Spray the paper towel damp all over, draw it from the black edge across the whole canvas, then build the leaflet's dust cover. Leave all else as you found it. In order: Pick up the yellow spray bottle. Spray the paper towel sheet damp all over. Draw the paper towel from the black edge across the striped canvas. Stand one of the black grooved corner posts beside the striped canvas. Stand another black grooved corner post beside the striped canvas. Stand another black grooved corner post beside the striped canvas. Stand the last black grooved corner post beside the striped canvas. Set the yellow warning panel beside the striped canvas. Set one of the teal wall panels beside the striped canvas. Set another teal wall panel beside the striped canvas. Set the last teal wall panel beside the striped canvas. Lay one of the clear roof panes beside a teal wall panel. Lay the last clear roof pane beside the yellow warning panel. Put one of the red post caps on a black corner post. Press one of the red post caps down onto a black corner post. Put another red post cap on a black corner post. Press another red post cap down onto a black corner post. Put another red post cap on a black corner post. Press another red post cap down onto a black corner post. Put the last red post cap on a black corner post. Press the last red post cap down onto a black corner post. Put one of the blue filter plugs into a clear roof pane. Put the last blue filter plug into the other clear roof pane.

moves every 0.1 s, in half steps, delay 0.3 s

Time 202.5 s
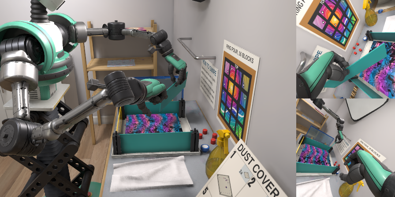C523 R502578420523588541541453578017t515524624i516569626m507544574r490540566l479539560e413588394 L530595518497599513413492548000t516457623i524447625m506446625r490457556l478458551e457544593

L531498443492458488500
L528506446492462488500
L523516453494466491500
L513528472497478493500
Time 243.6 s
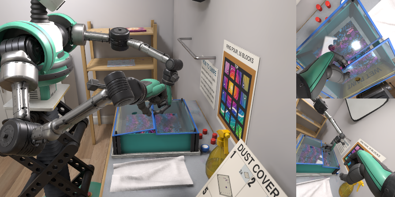C523 R502578420523588541541453578017t515524624i516569626m507544574r490540566l479539560e413589394 L499617497416555497445416501012t515466624i524439625m507439624r490461564l479461559e465549556

hold
Lm500501500r500499501
Lm500501501
Li499502500
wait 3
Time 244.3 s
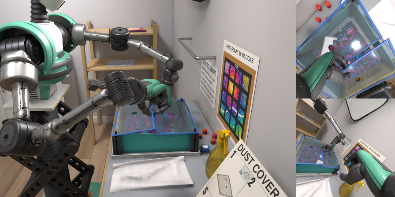C523 R502578420523588541541453578017t515524624i516569626m507544574r490540566l479539560e413589394 L499618497416555497445416501012t515466624i524439625m507439625r490460566l479461560e465549556

hold
L511498508
L520498514
L525498519
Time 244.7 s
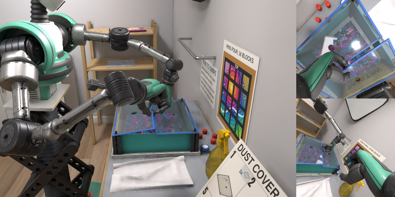C523 R502578420523588541541453578017t515524624i516569626m507544574r490540566l479539560e413589394 L499618497416554497445416501011t515466624i523440626m507440626r490460566l479461560e465549556

L525498519i501501499
L523494518
L519488516
L512480512
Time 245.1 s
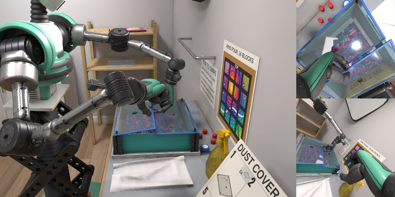C523 R502578420523588541541453578017t515524624i516569626m507544574r490540566l479539560e413589394 L503617499416554497446416501011t515466624i523440626m507440626r490460566l479461560e465550554

L508472512e501496508
L506468511
L504468511
L502464509
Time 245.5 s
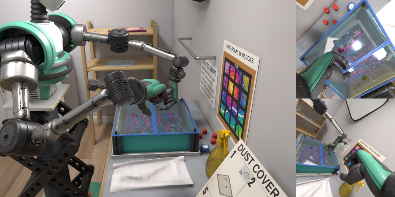C523 R502578420523588541541453578017t515524624i516569626m507544574r490540566l479539560e413588394 L507614503416554497446416501011t515466624i524441625m507440626r490460566l479461560e465550552

L501462506
L502474502
hold
hold
